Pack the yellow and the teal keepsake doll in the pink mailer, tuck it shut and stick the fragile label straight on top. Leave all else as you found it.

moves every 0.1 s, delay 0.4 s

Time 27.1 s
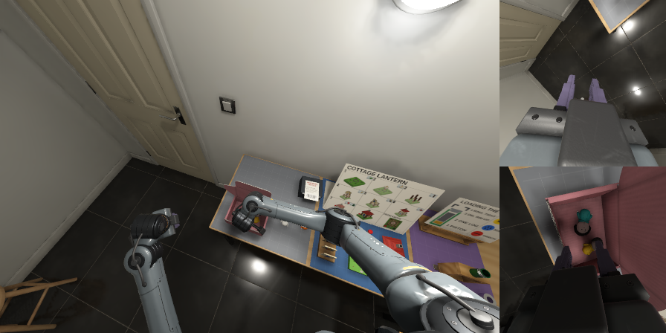C558 R494708304501595530531471591047e568636277 L421678293492595530531531410030e454652197

R496489492501486495494e493534443
R498482485500477495500e495533436
R494473485499472498488e493523441
R489469488497473503500e488515445
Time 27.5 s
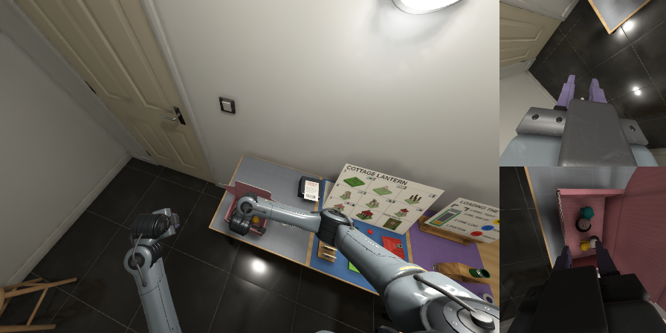C558 R492705302503594533514467593047e564640272 L421678293492595530531531410030e454652196

R491474492497480505500e489509457
R497488497499491503500e501505478
Re513502495
R500499501e516501500
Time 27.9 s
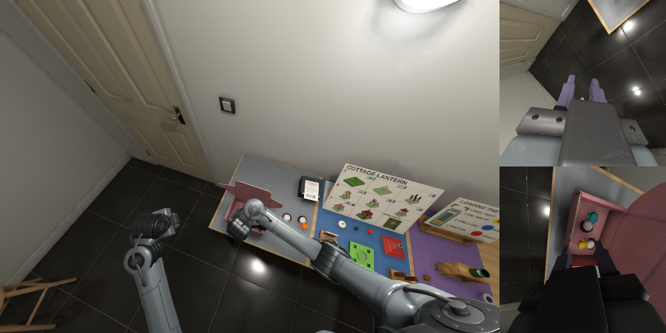C558 R489696296495595531480469593042e560651245 L421678293492595530531531410030e454652197

R500499500500500500500e515500500
R500500499e514500499
Re513500500
Re512501500
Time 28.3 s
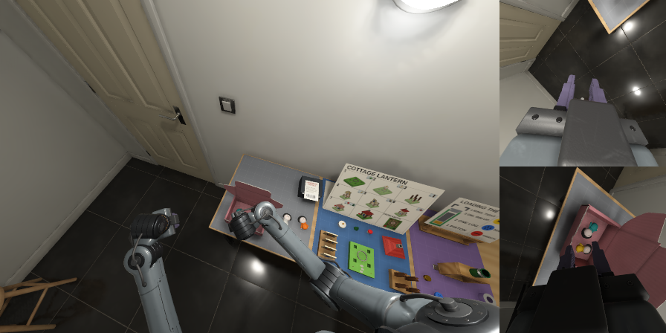C558 R488690294488595527469470590035e561652239 L421678293492595530531531410030e454652197

R498497500499499501496
R495488498496494503500e482503474
R493482497494491505500e466501460
R496490497495494504500e478500473
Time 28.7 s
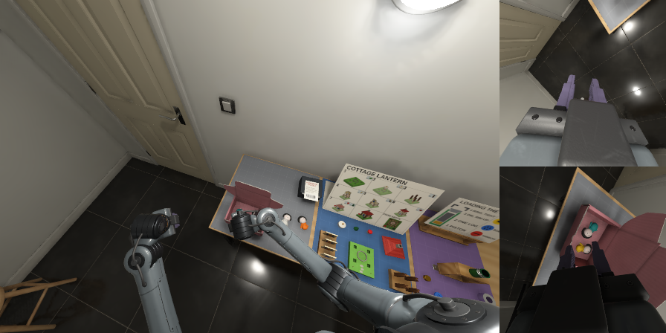C558 R488691294488595527469470590035e566652239 L421678293492595530531531410030e454652197

Re501500493
Re511501502
Re512501503
hold
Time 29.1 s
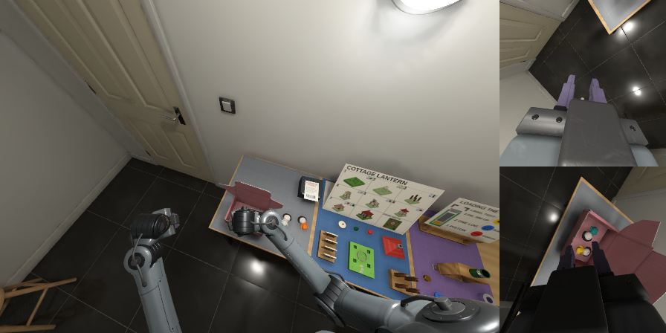C558 R485685293481596519463474589031e558653226 L421678293492595530531531410030e454652197

Re510501504
R500499500
R501495500495501499500e488499496
R500491501490501498500
